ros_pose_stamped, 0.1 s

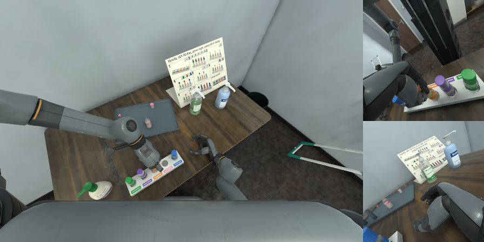R 422 -64 39, 24 88 -40, 97 -26 1, 54, tips 17 11 124, 27 82 125, 6 82 124, -13 40 66. L 296 130 94, -2 -2 -100, 65 76 -2, 5, tips 10 -33 122, 23 -37 116, 6 -73 126, -14 -43 56. Base. Head 0 57. Camera 120 0 727, 55 0 -84, 0 -100 0
right_pose: {position: {x: 0.4216, y: -0.0636, z: 0.0389}, orientation: {x: -0.662, y: -0.511, z: -0.436, w: 0.331}}
right_gripper: {position: 0.0543}
right_thumb: {thumb_x: 0.0168, thumb_y: 0.0113, thumb_z: 0.1237}
right_index: {index_x: 0.0268, index_y: 0.0821, index_z: 0.1246}
right_middle: {middle_x: 0.0056, middle_y: 0.0821, middle_z: 0.1245}
right_ring: {ring_x: -0.0131, ring_y: 0.0404, ring_z: 0.0663}
left_pose: {position: {x: 0.2964, y: 0.1300, z: 0.0937}, orientation: {x: -0.345, y: -0.939, z: 0.010, w: 0.006}}
left_gripper: {position: 0.0052}
left_thumb: {thumb_x: 0.0100, thumb_y: -0.0333, thumb_z: 0.1217}
left_index: {index_x: 0.0228, index_y: -0.0371, index_z: 0.1160}
left_middle: {middle_x: 0.0056, middle_y: -0.0729, middle_z: 0.1261}
left_ring: {ring_x: -0.0136, ring_y: -0.0431, ring_z: 0.0560}
base: {forward: 0.0000, left: 0.0000, turn_left: 0.000}
head: {pan: -0.002, tilt: 0.994}

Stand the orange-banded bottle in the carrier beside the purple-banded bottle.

right_pose: {position: {x: 0.4216, y: -0.0637, z: 0.0390}, orientation: {x: -0.662, y: -0.512, z: -0.436, w: 0.332}}
right_gripper: {position: 0.0544}
right_thumb: {thumb_x: 0.0170, thumb_y: 0.0114, thumb_z: 0.1238}
right_index: {index_x: 0.0267, index_y: 0.0828, index_z: 0.1248}
right_middle: {middle_x: 0.0056, middle_y: 0.0825, middle_z: 0.1243}
right_ring: {ring_x: -0.0135, ring_y: 0.0404, ring_z: 0.0665}
left_pose: {position: {x: 0.2961, y: 0.1304, z: 0.0928}, orientation: {x: -0.345, y: -0.939, z: 0.009, w: 0.006}}
left_gripper: {position: 0.0349}
left_thumb: {thumb_x: 0.0147, thumb_y: -0.0220, thumb_z: 0.1228}
left_index: {index_x: 0.0258, index_y: -0.0717, index_z: 0.1232}
left_middle: {middle_x: 0.0056, middle_y: -0.0818, middle_z: 0.1246}
left_ring: {ring_x: -0.0136, ring_y: -0.0405, ring_z: 0.0622}
base: {forward: -0.0001, left: 0.0000, turn_left: 0.000}
